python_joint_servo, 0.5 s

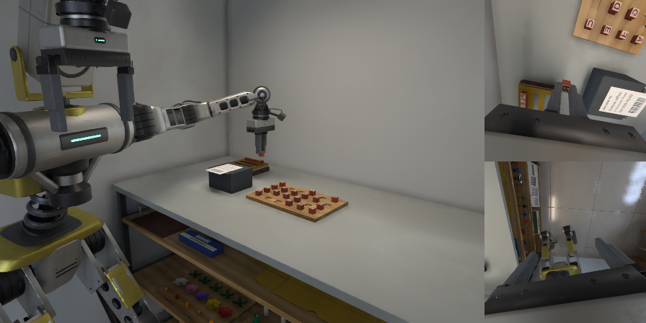R joints 150 36 -107 104 -39 99 -116, 313 -135 336, 0 0 -100, 0 -100 0, 110. L joints 107 104 -89 78 -97 106 -44, 235 661 120, 0 -1 -100, -29 -96 0, 15. Torso joints 294. Base. Camera 724 -477 396, -43 87 -25, 89 45 0
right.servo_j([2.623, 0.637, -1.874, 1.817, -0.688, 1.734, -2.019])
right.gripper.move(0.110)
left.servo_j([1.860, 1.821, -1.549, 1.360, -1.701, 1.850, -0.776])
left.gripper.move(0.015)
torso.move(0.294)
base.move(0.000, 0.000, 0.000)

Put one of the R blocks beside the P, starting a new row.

left.servo_j([1.785, 1.795, -1.536, 0.942, -1.754, 1.735, -1.157])
left.gripper.move(0.000)
